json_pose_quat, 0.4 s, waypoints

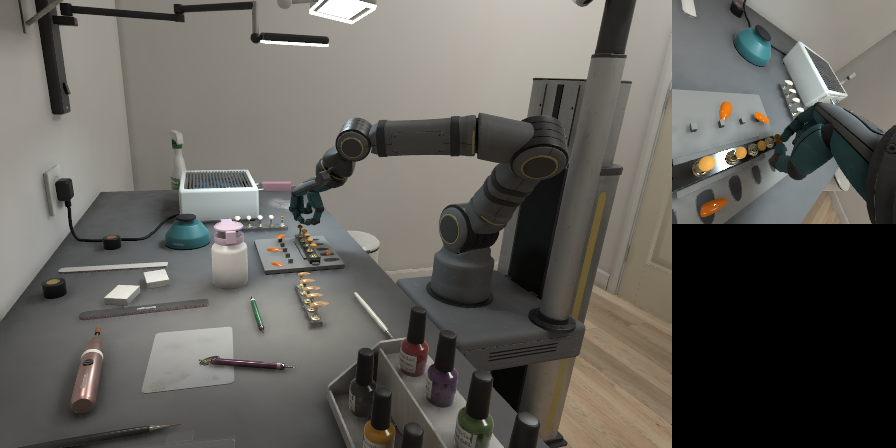R 412 -52 797, 1 0 -100, 56 -83 1, 0, tips 14 30 91, 15 47 92, 5 37 57. Base. Camera 611 813 1093, -28 -91 -31, -96 28 4
{"arm": {"position": [0.412, -0.052, 0.797], "rotation": [0.004, 0.956, 0.292, 0.004], "gripper": 0.000, "thumb": [0.014, 0.030, 0.091], "index": [0.015, 0.047, 0.092], "middle": [0.005, 0.037, 0.057]}, "base": [0.000, 0.000, 0.000]}

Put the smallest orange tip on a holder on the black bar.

{"arm": {"position": [0.416, -0.054, 0.798], "rotation": [0.004, 0.977, 0.211, 0.004], "thumb": [0.015, 0.032, 0.090], "index": [0.015, 0.045, 0.091]}}
